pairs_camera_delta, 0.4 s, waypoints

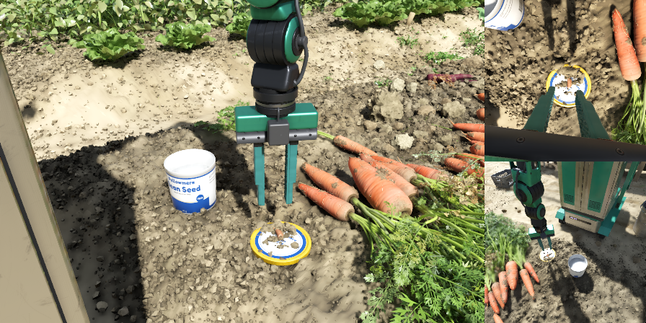R 58 62 676, 3 88 48, 100 -6 3, 38. Camera 585, -4 -88 -48

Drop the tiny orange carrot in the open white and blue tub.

position x=+10 y=+24 z=+17 rotation rx=+0.2 ry=-0.7 rz=-0.8
